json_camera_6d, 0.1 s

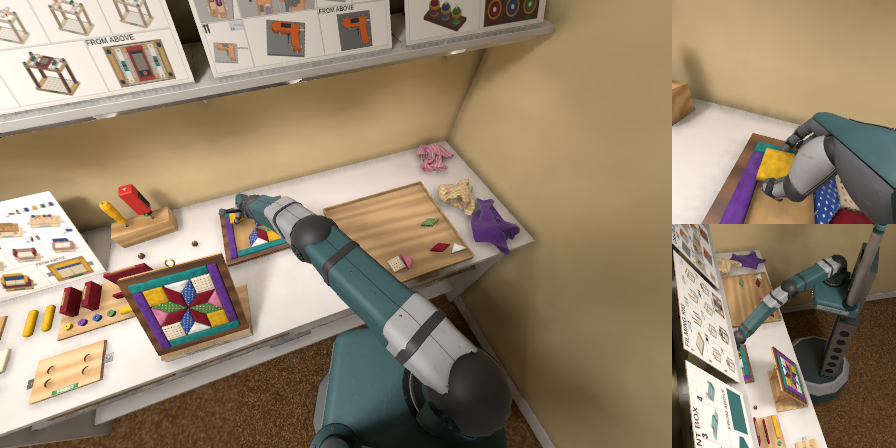R -377 -32 1010, -48 56 68, -16 -82 56, 29, tips 16 17 124, 15 75 125, 6 45 64. Base. Head 9 56. Camera 864, 0 -56 -83
{"arm": {"position": [-0.377, -0.032, 1.010], "rotation": [-0.863, -0.155, -0.482, -0.164, -0.815, 0.555], "gripper": 0.029, "thumb": [0.016, 0.017, 0.124], "index": [0.015, 0.075, 0.125], "middle": [0.006, 0.045, 0.064]}, "base": [0.000, 0.000, 0.000], "head": [0.154, 0.977]}

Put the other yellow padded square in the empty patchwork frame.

{"arm": {"position": [-0.376, -0.030, 1.012], "rotation": [-0.862, -0.157, -0.482, -0.160, -0.817, 0.553], "gripper": 0.014, "thumb": [0.015, 0.024, 0.123], "index": [0.016, 0.069, 0.125], "middle": [0.006, 0.045, 0.064]}, "base": [0.000, 0.000, 0.000], "head": [0.155, 0.977]}
